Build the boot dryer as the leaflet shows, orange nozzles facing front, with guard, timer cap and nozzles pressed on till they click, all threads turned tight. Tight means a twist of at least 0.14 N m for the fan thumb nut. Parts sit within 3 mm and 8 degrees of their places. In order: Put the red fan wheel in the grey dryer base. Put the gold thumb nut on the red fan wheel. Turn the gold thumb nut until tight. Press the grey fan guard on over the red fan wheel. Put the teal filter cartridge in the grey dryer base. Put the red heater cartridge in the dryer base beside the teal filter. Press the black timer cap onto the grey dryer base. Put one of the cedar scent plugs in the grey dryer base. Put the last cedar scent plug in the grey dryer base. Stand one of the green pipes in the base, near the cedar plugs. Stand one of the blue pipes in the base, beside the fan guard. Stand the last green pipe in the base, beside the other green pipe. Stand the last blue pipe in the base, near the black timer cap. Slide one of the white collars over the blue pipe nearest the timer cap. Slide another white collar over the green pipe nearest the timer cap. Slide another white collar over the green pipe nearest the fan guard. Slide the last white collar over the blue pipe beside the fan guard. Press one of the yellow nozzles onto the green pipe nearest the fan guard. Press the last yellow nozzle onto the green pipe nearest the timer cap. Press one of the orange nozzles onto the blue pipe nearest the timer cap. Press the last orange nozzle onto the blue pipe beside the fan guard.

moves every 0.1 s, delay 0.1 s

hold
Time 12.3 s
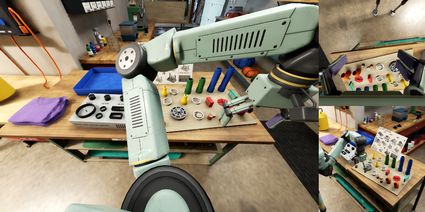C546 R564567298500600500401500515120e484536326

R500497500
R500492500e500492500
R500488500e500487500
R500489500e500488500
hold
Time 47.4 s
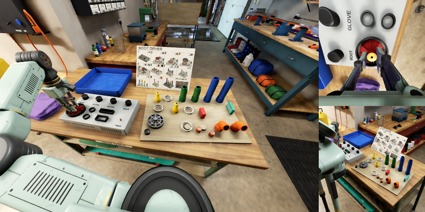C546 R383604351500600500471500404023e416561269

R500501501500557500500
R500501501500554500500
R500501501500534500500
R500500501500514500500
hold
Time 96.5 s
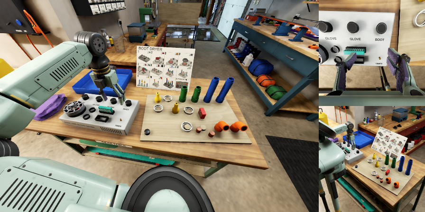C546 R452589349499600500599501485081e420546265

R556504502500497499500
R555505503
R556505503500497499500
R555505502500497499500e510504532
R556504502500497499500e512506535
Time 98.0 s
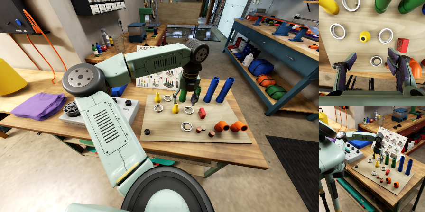C546 R540596352499600500600501501081e455544317

R555505502
R553507502501498499500e543508525
R541514502e533521523
R529522501
R515523501500500499500
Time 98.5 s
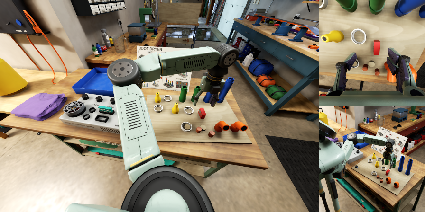C546 R561603353499600500600501504081e475549329

R505517500
R500510500
hold
hold
hold
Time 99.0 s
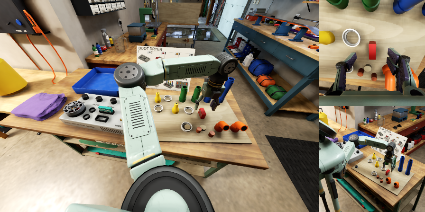C546 R563607353500600500600500504081e475551330

R500500500
R500501500500500500460
R501505500500500500460
R501510500500500500460
R501517499500500500462
R501522499
R500519500
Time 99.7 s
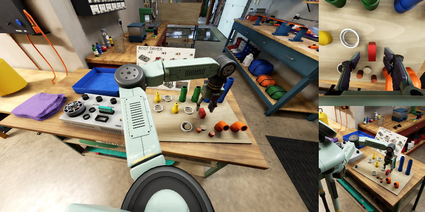C546 R563613353500600500600500504055e475554331

R500513500
R500506500
hold
R500500500
hold
R500500500500500500479
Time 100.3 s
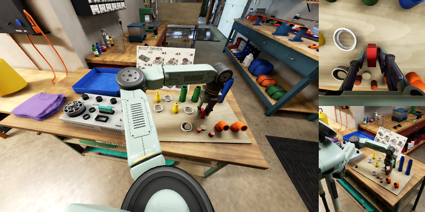C546 R563617353500600500600500504037e475556332

hold
hold
hold
hold
hold
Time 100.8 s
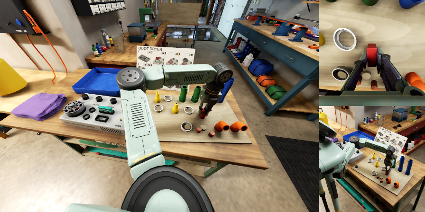C546 R563617353500600500600500504021e475556332

R500500500500500500494
hold
R500499500
R500492500
R498483500
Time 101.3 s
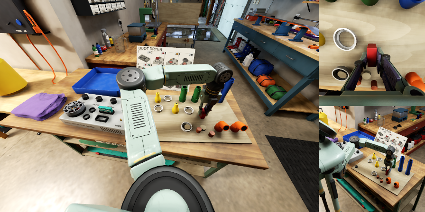C546 R563616353500600500600500504021e475555331

R492472499500501500500
R483467498500502500500
R468469496500507500500
R455477495500513500500e462498482
R448482494499517500500e456504479
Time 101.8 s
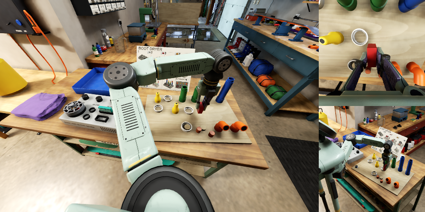C546 R551602352501600501600499494021e464550325

R446484494499519501500e457506477
R448486494500520501500
R451490494500520501500
R452492494499519501500e465501471
R452493494499520501500e468496468
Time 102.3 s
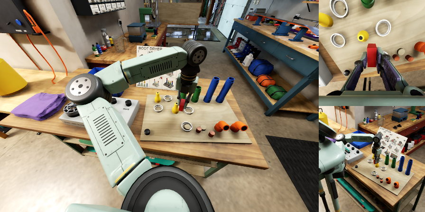C546 R522595348500600500590500457021e443553312

R454494494500520501500e470501469
R457497494500519501500e473500468
R456498495499519500500e475497466
R457497495499519500500e478493464
R457497495500520500500e480495464
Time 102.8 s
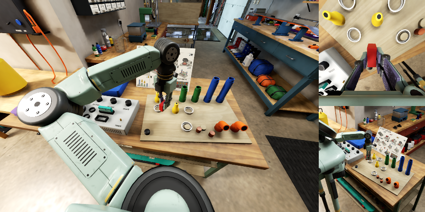C546 R498593345501600500570500428021e429551294

R458498495500519501500e482501468
R458498495500519501500e484499467
R458497495500519501500e486500468
R457497494500520500500e488502469
R456497495500520500500e490498467
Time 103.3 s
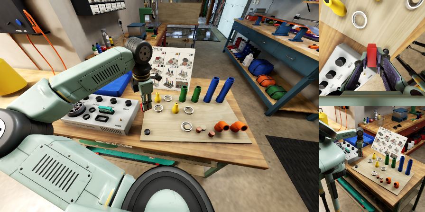C546 R478592342500600500543500410021e420552276

R456498495500519501500e492498469
R455497494500519501500e494494468
R452497494500520500500e494500471
R451497494500520500500e496498472
R449498494500519501500e498496473
